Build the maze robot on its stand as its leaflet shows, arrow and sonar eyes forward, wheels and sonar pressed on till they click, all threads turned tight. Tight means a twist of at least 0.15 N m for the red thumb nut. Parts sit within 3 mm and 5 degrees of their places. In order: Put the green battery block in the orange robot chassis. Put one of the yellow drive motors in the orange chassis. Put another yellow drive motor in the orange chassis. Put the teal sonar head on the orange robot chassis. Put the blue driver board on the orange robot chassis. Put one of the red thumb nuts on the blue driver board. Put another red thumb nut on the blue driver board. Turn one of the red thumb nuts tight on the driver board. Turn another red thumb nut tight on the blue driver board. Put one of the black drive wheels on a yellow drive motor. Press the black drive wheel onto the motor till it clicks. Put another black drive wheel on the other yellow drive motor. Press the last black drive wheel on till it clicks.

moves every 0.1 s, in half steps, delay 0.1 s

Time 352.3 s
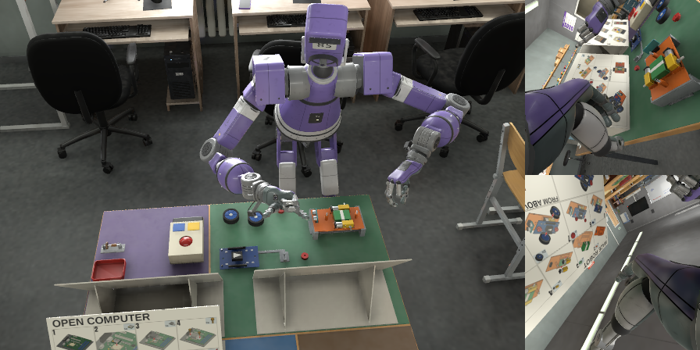C545 R515777482495470405600492498072t515488623i515605624m506544574r490540567e452805587 L607802526506587452587519545023t515472624i524434626m506434625r490460566e668778617

R503542455573516438500
R489538463572524445500e484426445
R479544476569530453500e483422449
R465546487565536460500e483422458
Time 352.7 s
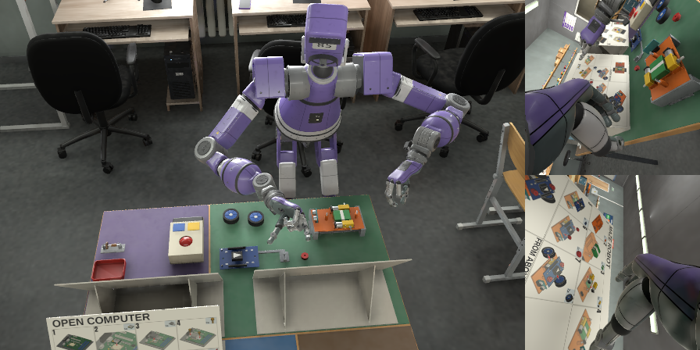C545 R515788473481525405586457472072t515488623i515605624m506544574r490540567e449791576 L607802526506587452587519545023t515472624i524434626m506434625r490460566e668778617

R458554500561540467500e487432467
R449548511557542474500e489434475
R442550524555546479500e487438479
R436544533549546484500e489444486
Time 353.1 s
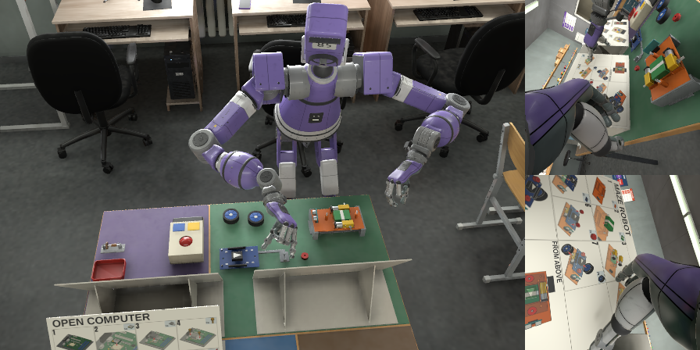C545 R505801475468566433562461432072t515488623i515605624m506544574r490540567e446778570 L607802526506587452587519545023t515472624i524434626m506434625r490460566e668778617

R439538538544544490500e490450490
R438528543538542493500e491450492
R445526544535540496500e490458496
R446518543530536499500e494464497
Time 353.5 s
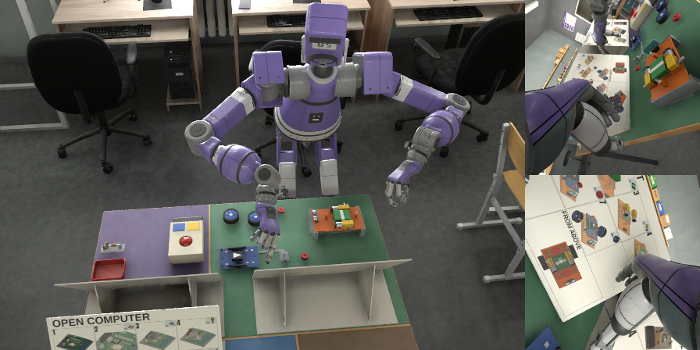C545 R492809484458584467534481408072t515488623i515605624m506544574r490540567e444769569 L607802526506587452587519545023t515472624i524434626m506434625r490460566e668778616

R456512538524532499500e496472499
R465508533520526500500e494476500
R473506527516520501500e499484499
R482502518510514501500e499488499
